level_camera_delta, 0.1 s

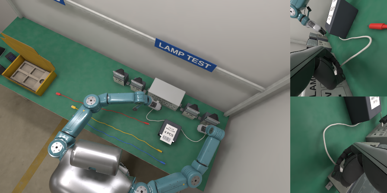R 498 1255 247, 58 80 18, -78 48 40, 0, tips 19 36 107, 20 53 108, 7 43 67. L 159 1256 414, 20 90 39, -89 0 45, 0, tips 19 -38 105, 19 -50 107, 6 -44 71. Base. Camera 1289, 6 93 35, 100 -6 0

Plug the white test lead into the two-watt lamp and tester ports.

R502498511501500499500t500515491i502486491m500500497 L502501510500500500500t501487493i503512492m500500498 B500500500
